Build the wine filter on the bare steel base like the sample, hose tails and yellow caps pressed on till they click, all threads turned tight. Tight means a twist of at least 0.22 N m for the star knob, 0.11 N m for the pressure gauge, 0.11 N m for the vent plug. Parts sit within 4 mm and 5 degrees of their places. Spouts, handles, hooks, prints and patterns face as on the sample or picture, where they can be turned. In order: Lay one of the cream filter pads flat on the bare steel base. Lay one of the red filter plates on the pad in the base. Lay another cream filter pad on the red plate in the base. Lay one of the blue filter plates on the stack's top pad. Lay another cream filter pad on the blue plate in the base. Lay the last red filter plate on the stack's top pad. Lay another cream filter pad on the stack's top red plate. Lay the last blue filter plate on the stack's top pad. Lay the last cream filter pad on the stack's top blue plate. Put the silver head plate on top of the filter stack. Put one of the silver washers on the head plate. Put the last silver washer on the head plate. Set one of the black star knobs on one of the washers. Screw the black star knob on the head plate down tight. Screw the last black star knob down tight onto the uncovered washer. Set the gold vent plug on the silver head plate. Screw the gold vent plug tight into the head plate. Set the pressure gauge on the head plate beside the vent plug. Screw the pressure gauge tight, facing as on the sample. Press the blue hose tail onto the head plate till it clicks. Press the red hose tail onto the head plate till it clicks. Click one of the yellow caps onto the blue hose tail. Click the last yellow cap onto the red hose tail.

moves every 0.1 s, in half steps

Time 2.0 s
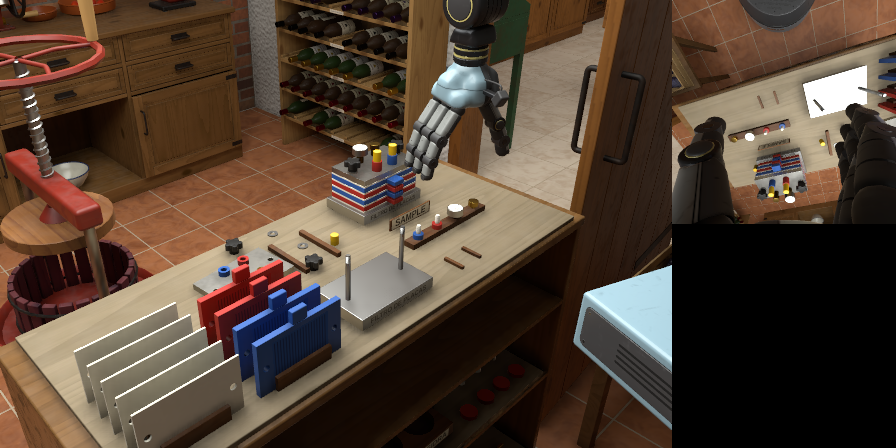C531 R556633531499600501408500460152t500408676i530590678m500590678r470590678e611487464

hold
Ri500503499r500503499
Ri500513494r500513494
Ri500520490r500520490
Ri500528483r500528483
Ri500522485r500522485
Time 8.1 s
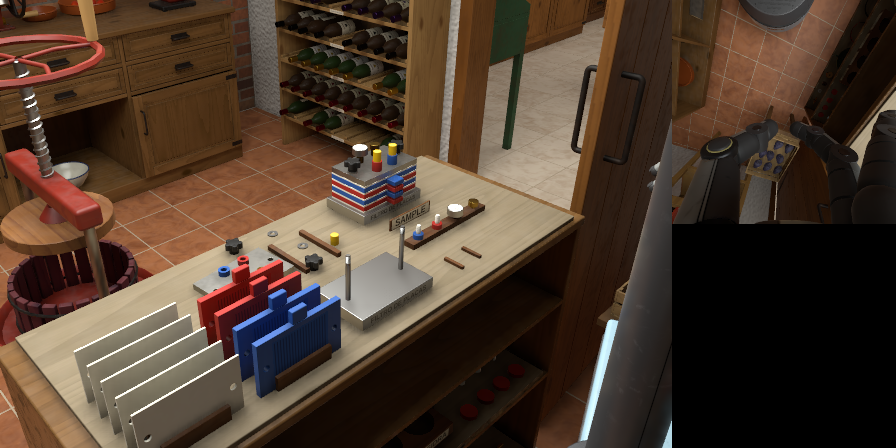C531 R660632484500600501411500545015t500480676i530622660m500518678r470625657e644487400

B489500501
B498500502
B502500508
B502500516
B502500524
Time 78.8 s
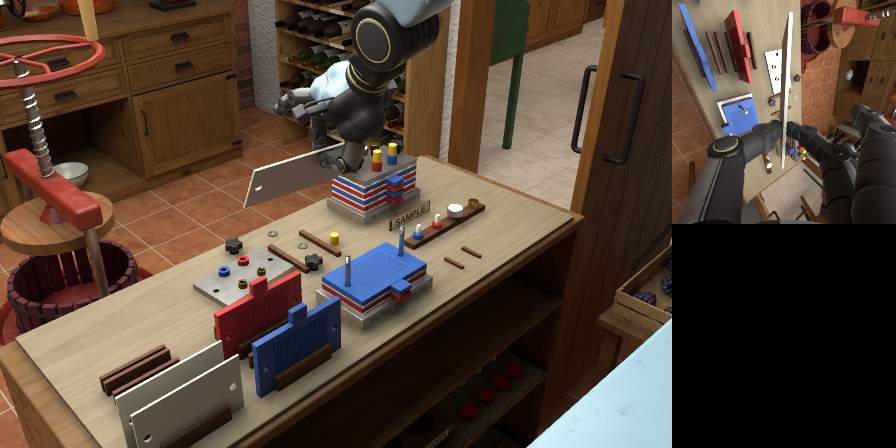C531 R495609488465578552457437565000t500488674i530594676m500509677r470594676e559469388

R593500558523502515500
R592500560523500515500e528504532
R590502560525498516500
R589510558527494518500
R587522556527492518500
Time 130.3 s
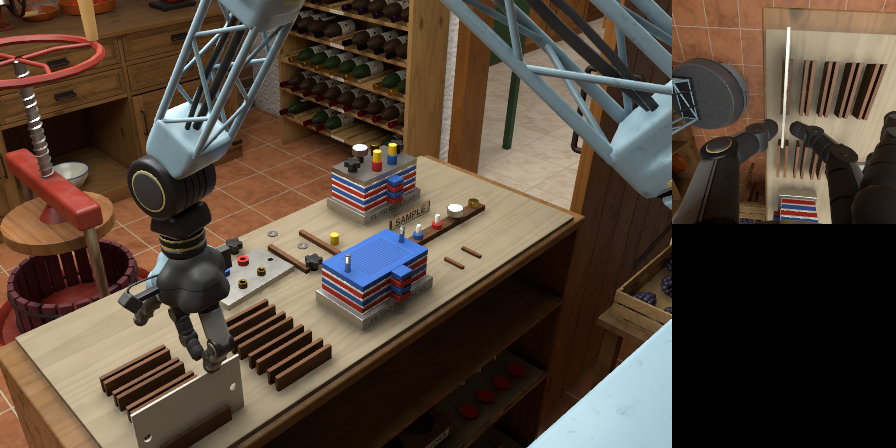C531 R448664431502600497432504573015t500480676i530625657m500518678r470625657e508505398

hold
R500498500
hold
hold
R500516500
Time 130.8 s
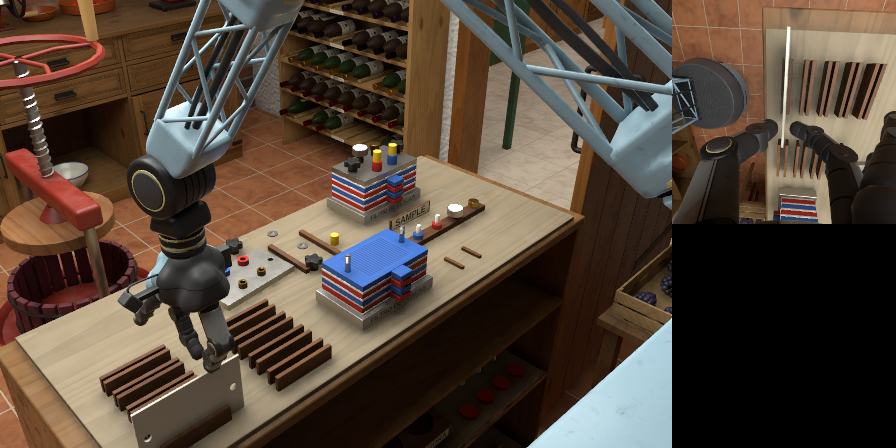C531 R448664431502600497432504573015t500480676i530625657m500518678r470625657e508505398

R500530500
R500538500
R500534500
R502528498
R500520500
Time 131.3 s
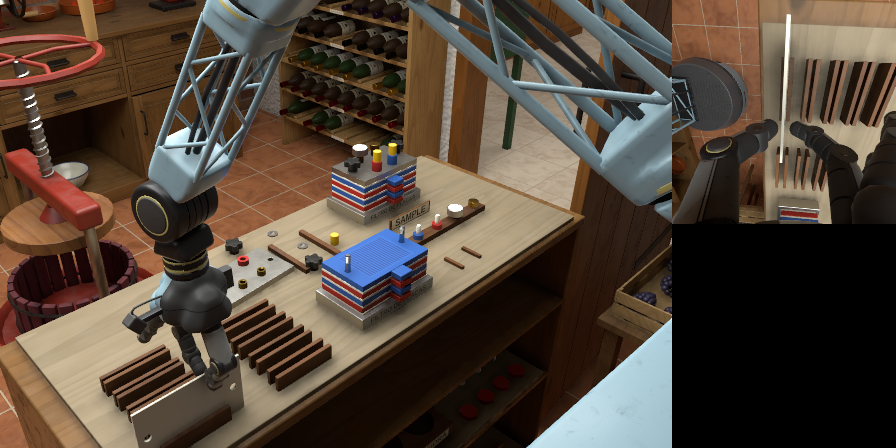C531 R448673431503600497432504573015t500480676i530625657m500518678r470625657e504510400

R500512500
R502504500
hold
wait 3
Rt500503500m500497500
Rt500504500m500495500
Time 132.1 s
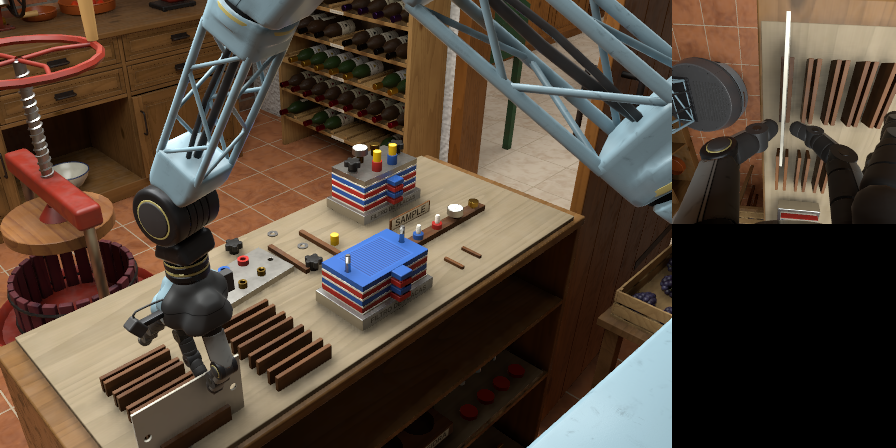C531 R448674431502600497432504573014t500480676i530625657m500518678r470625657e503511400

R500500500500502500500t500504500
Rt500504500m500495500
Rt500504500m500495500
Rt500504500m500495500
R500500500500502500500t500504500m500495500
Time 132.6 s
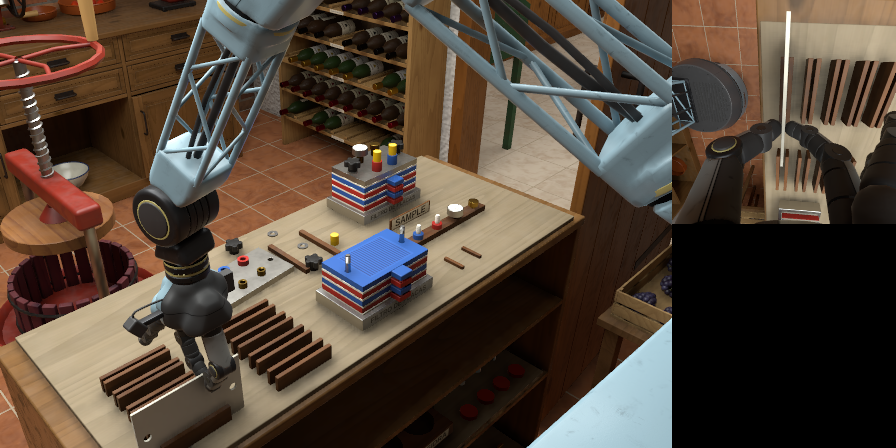C531 R448674431502600497433504574002t500485676i530625657m500511678r470625657e503511400

R500496500t500503498i500499501m500493497r500499501
R500484500500498500500t500512494i500494505m500481490r500495504
R502468500t500520490i500493506m500469482r500493506
R502450500500498500500t500522489i500493506m500467480r500493506
R500436500i500492506r500492506
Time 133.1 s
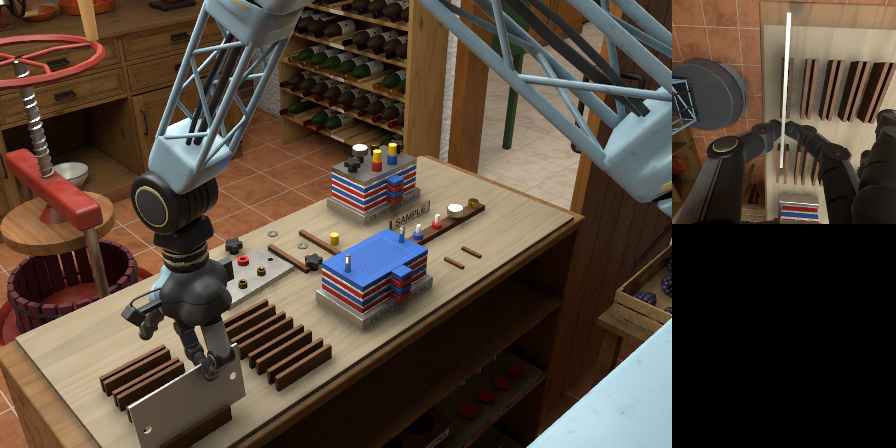C531 R448668431502600497432504574000t500488675i530619662m500508677r470619662e506507398

R500418498506500506500i500492506r500492506
R500400498513500513500i500492506r500492506
R504388496519500517500i500492505r500492505
R506390500521500519500i500492505r500492505
R515398511523500521500i500493504r500494504
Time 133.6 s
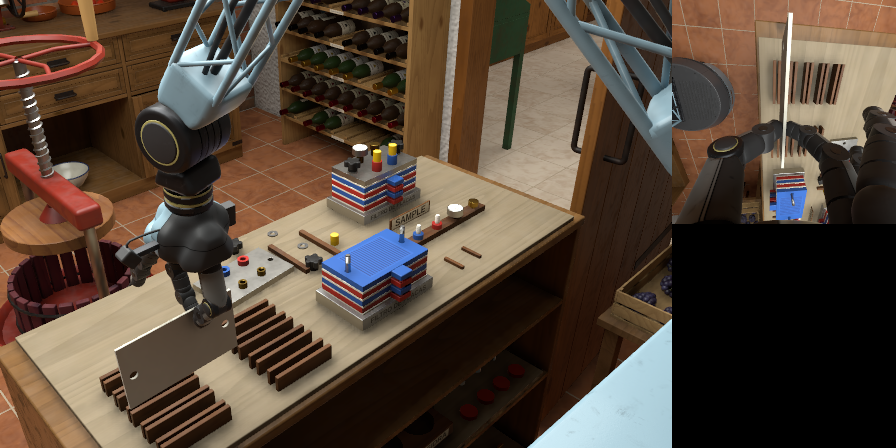C531 R448644431492599508433489573000t500488675i530608670m500509677r470608670e521487385

R529410524527500524500i500492504r500493504
R549436543527500524500
R566466560527500524500i500494503r500498501
R576494573525500522500i500494502r500498501
R578510573523500521500
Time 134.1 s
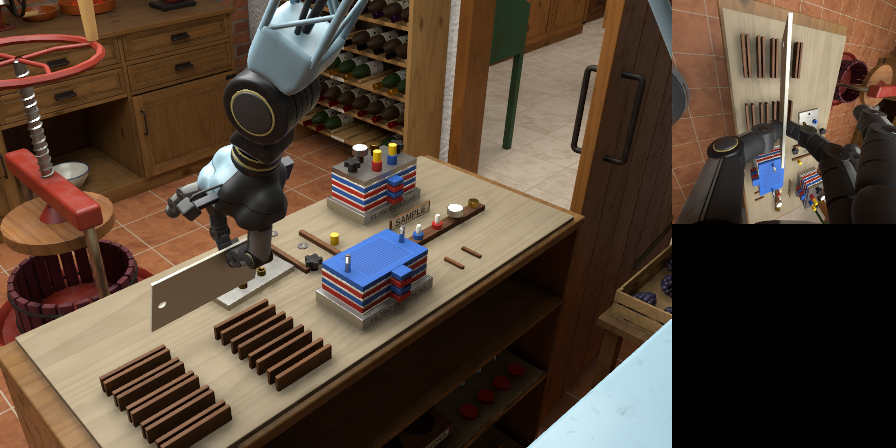C531 R462627444469589533440455566000t500488675i530597675m500509677r470601674e537474375

R579518575521500519500
R581520577521500519500
R581520577523500519500
R579518577523500519500
R579518575521500519500e486528561
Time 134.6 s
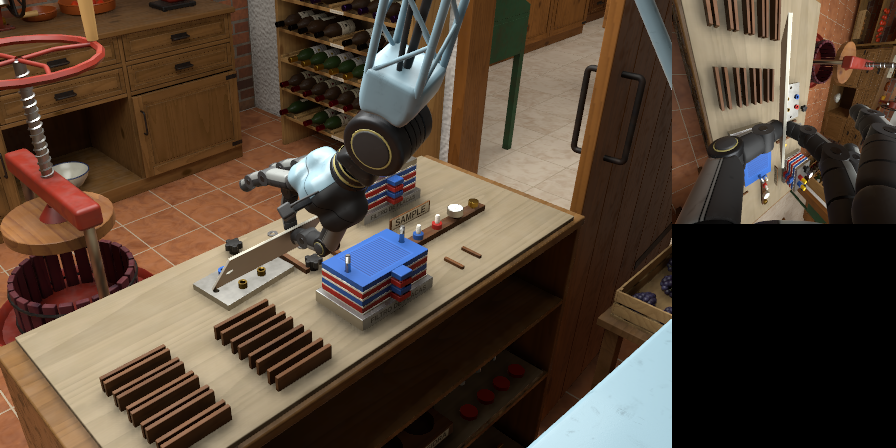C531 R484631465453573550450432554000t500488675i530594676m500509677r470599675e539476387

R581518577521502521500
R581518577523502521500
R579518579523500519500
R579520579521500519500
R579520579521500521500
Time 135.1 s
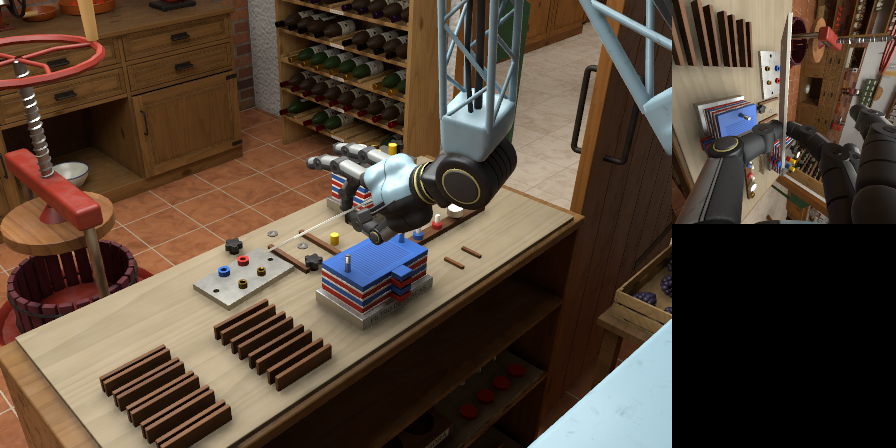C531 R506635486442553562464415538000t500488675i530594676m500509677r470599675e536489410

R579520577523500521500
R577522575523500521500e507592615
R566532566521500521500
R555542556521500519500
R543548547521500519500e524612602
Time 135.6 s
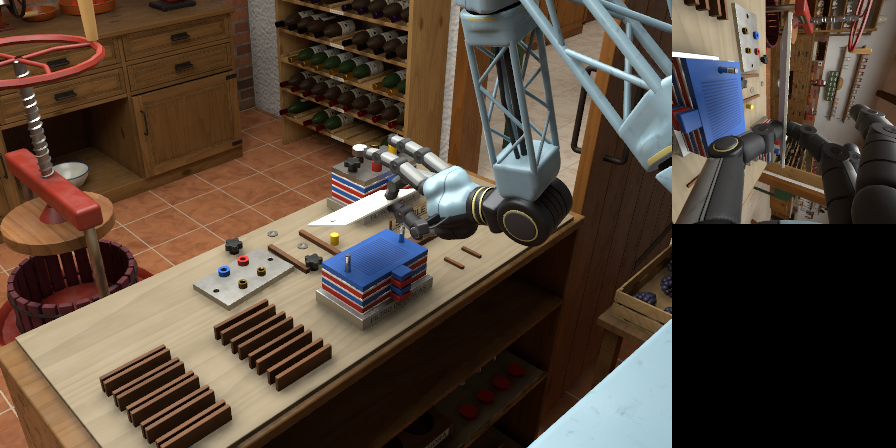C531 R525642505435528570480404520000t500488675i530594676m500509677r470599675e539513440

R530558532519500519500e548608601
R523566521517500517500e568606596
R515562513515502515500e567598580
R506554506511500511500
R500536500508500506500
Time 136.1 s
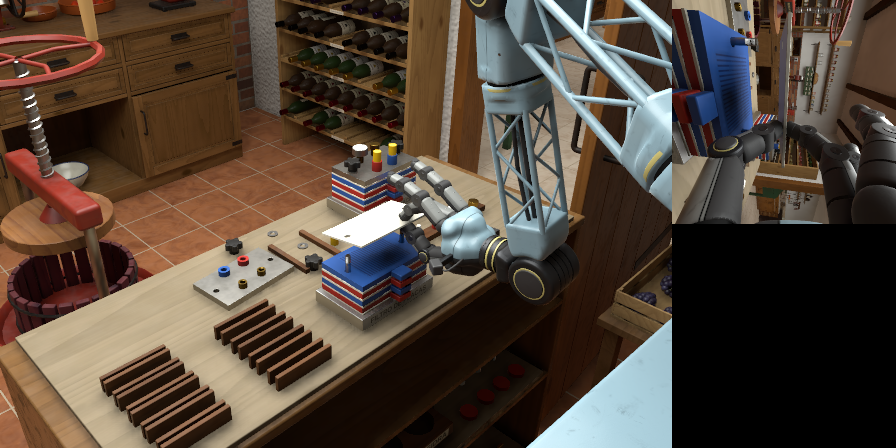C531 R531657511433508573494400506000t500488675i530594676m500509677r470599675e552540462

R500516498
hold
hold
R498500500
hold
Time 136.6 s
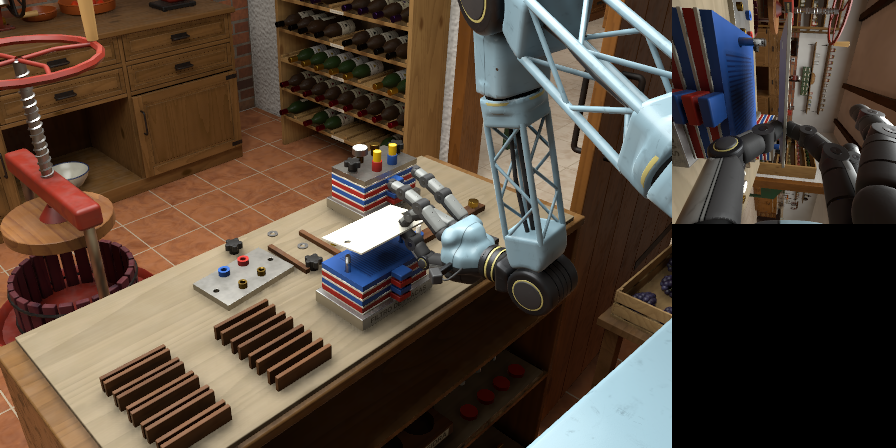C531 R531660511433506574495400504000t500488675i530594676m500509677r470599675e553543463

hold
hold
R498510500500496502500
R498520502498494502500
R500524502
R500522500498498500500
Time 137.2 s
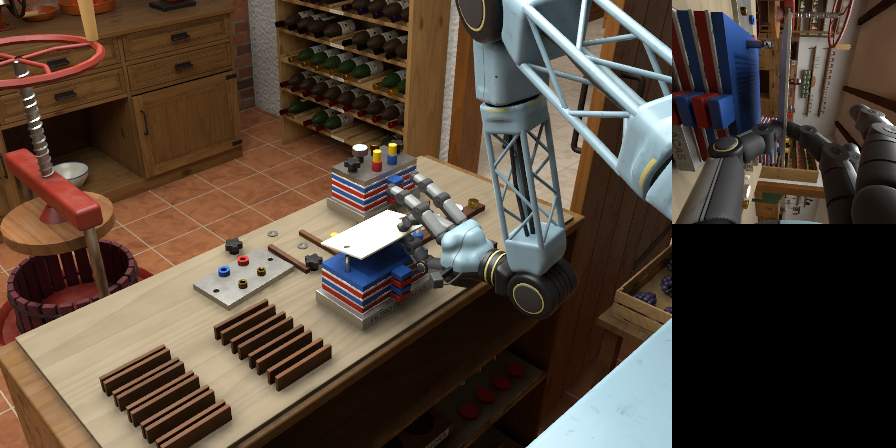C531 R530663511431506572496400505000t500488675i530594676m500509677r470599675e553546465

R500518500
R502516500
R502514500
R500512500
R500506500
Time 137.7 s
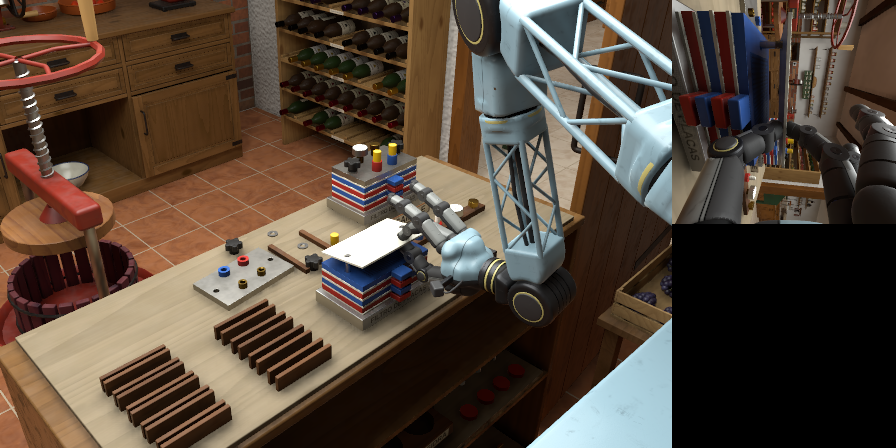C531 R531667511430507571496400505000t500488675i530594676m500509677r470599675e553551466

hold
R500500500
hold
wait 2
R500506500498500498500
R500510500494500496500
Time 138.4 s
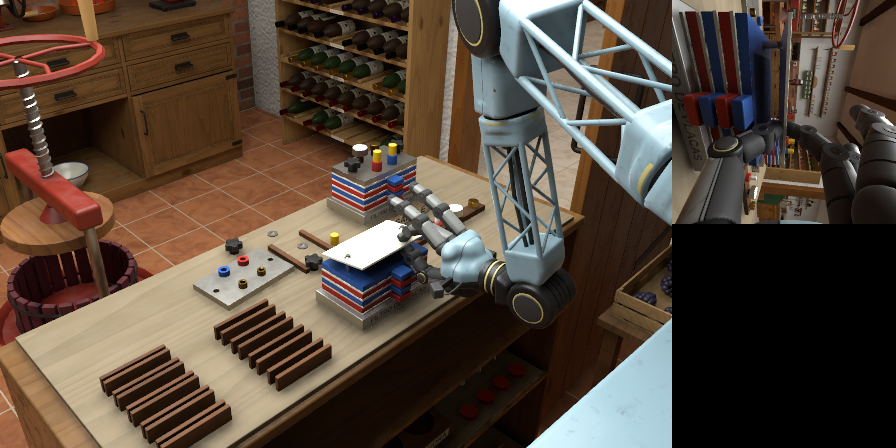C531 R531668511430508571495400506000t500488675i530594676m500509677r470599675e553551466

R500506500491500491500
R500500502489500489500
R498498502489500489500
R498498500491500491500
hold
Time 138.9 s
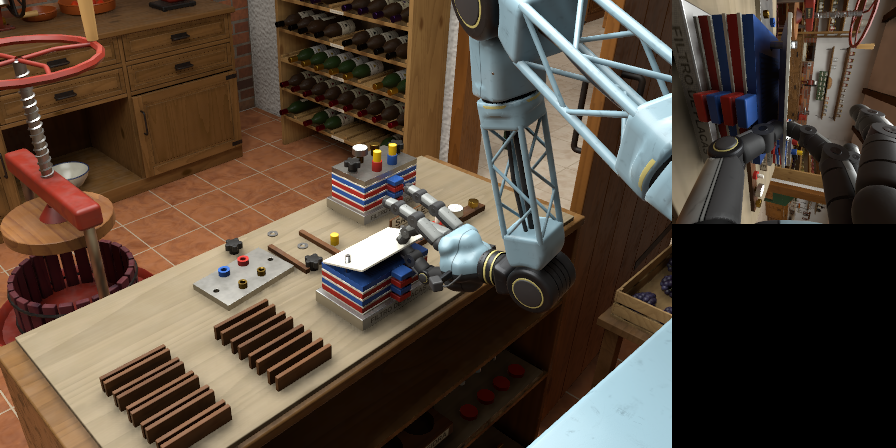C531 R530669511431519570488402514000t500488675i530594676m500509677r470599675e551544463

hold
hold
R500498500500500498500t500515493m500474486r500499500
R500496500498502496500t500505498m500491496
R500494498498504496500t500499500m500500501r500501500
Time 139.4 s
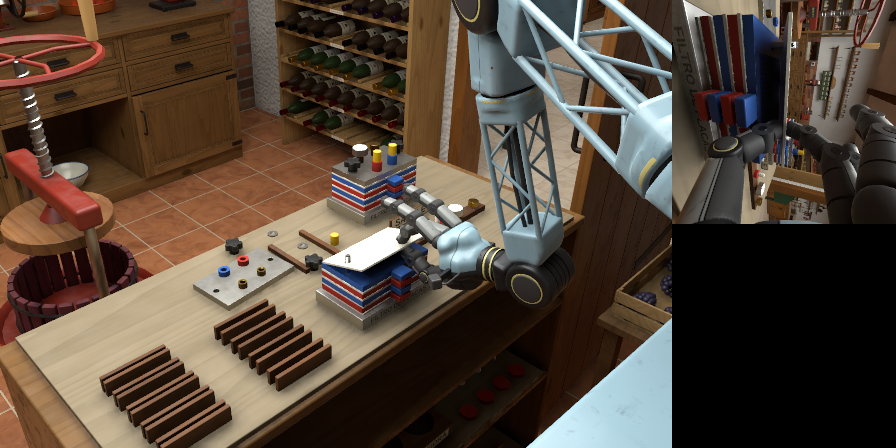C531 R530669511432522570485402516000t500488675i530594676m500509678r470598675e550542462

R502494496496504494500m500501500r500501500
R504496494491502487500t500499500
R506498492485502485500m500500499
R509500491487502487500t500497500i500504498m500503499r500503498
R511504491489500489500t500495499m500505499
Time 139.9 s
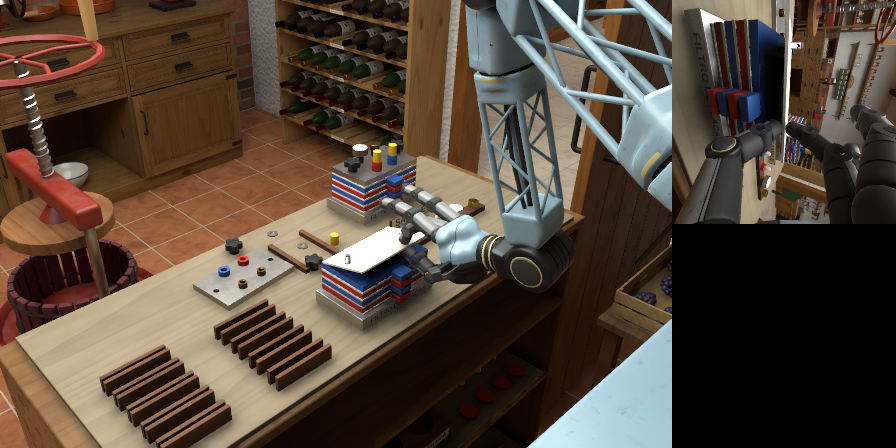C531 R532669509437535569476406526005t500485675i530596675m500512678r470601674e548534457

R511506491493500492500
R511504489494500496500t500498500m500502500
R513494485496500496500
R515484485496500496500i500502499r500502499
R513472487496500498500i500512494m500501501r500511493
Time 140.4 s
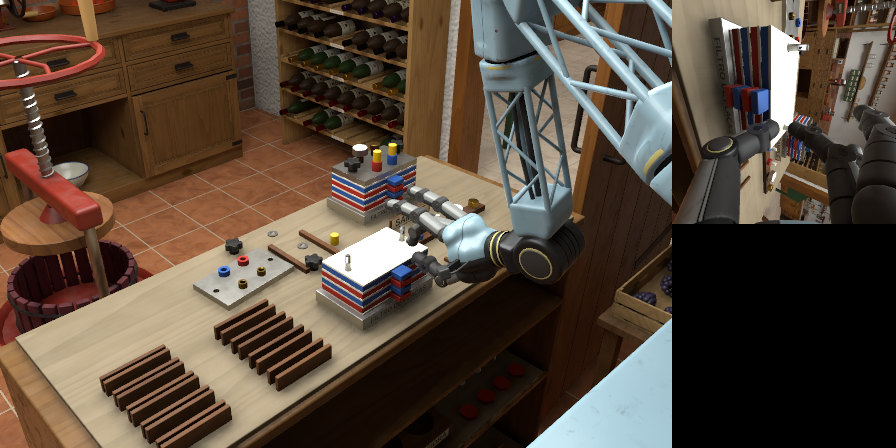C531 R535668506438541567472409530011t500482675i530598674m500515677r470603673e548529455

R511468491496500498500t500500501i500520489r500515490
R506480494i500519488r500515490
Rt500499501i500514490r500512491
Ri500508493r500508493
R500500500i500505495
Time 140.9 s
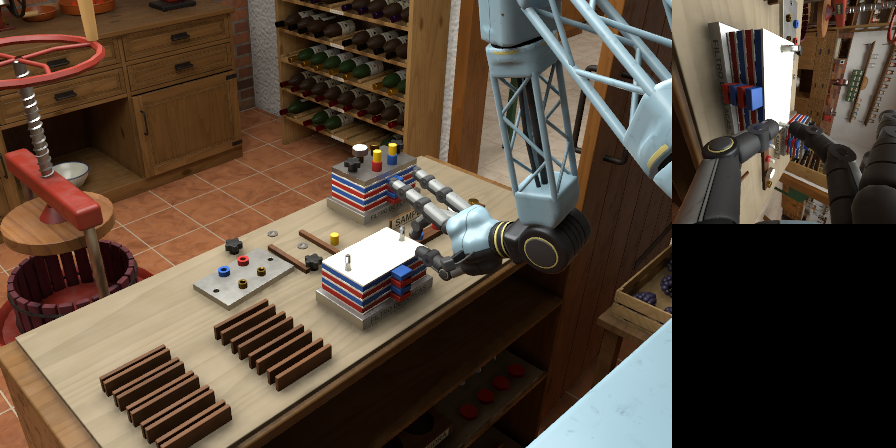C531 R536664505439543566471410531012t500481676i530622659m500517678r470622660e549523453

R500496498i500503497r500502498
R500484500
R500470500r500503497
R500450500r500505496
R500438500e505440460
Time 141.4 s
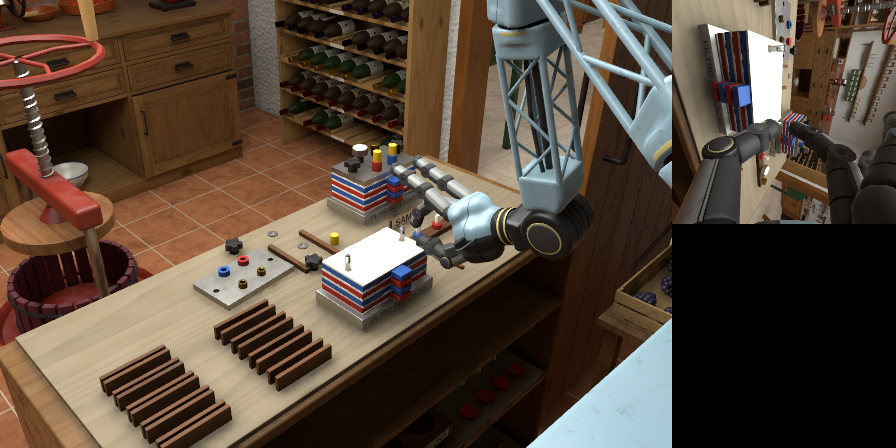C531 R536655505439543567471410531012t500481676i530624657m500517678r470621660e551517449

R500446500
R498462500
R500480502
hold
hold
hold
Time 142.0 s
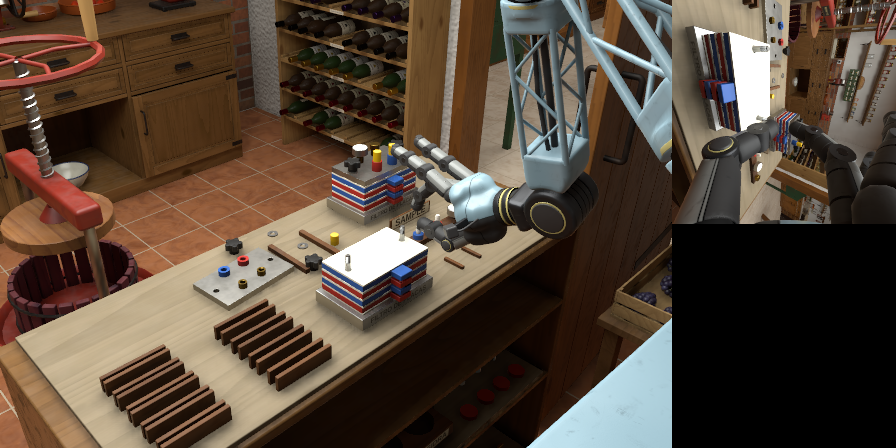C531 R536649504439543566471410531012t500481676i530624657m500517678r470623658e552508443

Rt500496501i500499501m500504501r500501499
Rt500479507i500491508m500521506r500493506
Rt500457507i500479515m500542505r500484511
Rt500438501i500471518m500560500r500473516
Rt500444494i500474514m500549496r500478513
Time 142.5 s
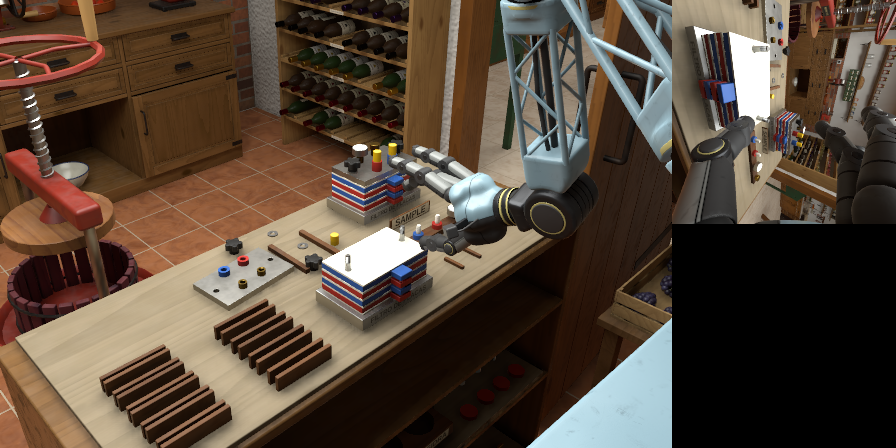C531 R536649504439543566471410531107t500435683i530601673m500565684r470603672e552508443

Rm500534494r500483508
Rt500480493m500517495
Rt500491497
Rm500504499
R498490500498500498500t500502500i500495501m500497500r500496501
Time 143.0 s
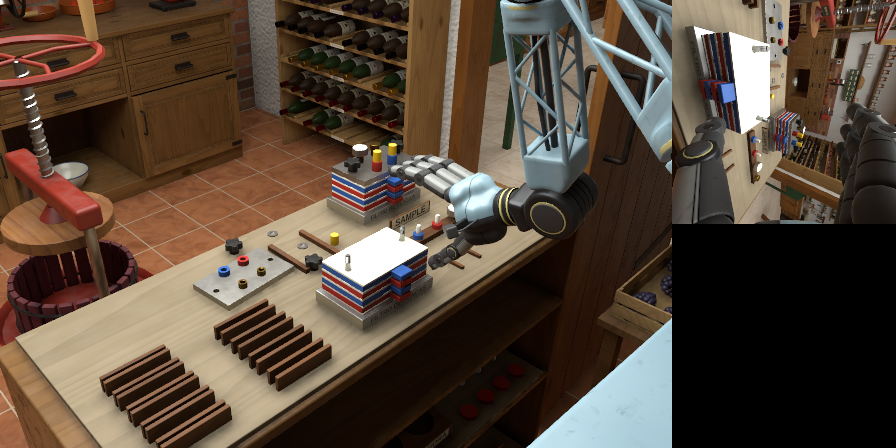C531 R536649504439543566471410532152t500407676i530591678m500590678r470591678e552508443

R494474502494500494500t500507500i500492500m500492500r500493500
R478464505491502489500t500510500i500489500m500489500r500490500
R453460511485504485500t500510500i500490500m500490500r500489500
R429468518481508483500t500509500i500495500m500496500r500490500
R411480520479514483500t500507500i500495500m500496500r500496500
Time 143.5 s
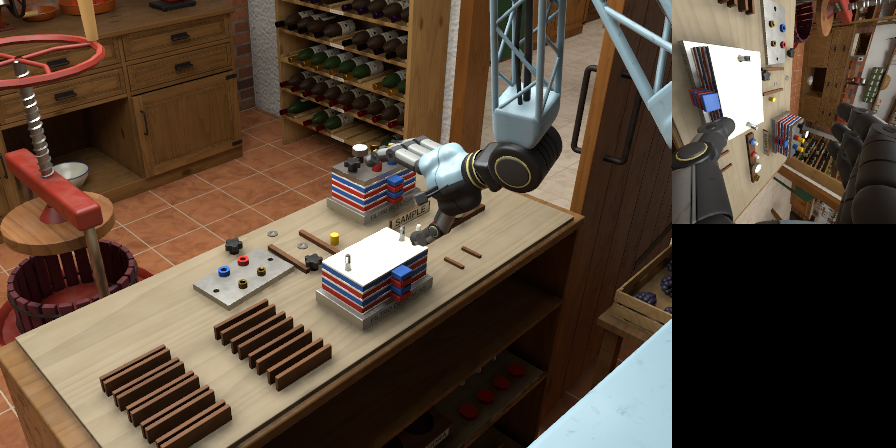C531 R527641507445555563464417542134t500420677i530577678m500577678r470577678e549494428

R400494524479516483500t500501500i500499500m500500499r500501500
R396504526479516483500t500506502i500493501m500494501r500495501
R394510525481514483500t500496499i500499500m500500499r500499500
R396512526481514485500t500500499i500499500m500498500r500498500
R392512525479512487500t500505500i500498500m500497500r500498500
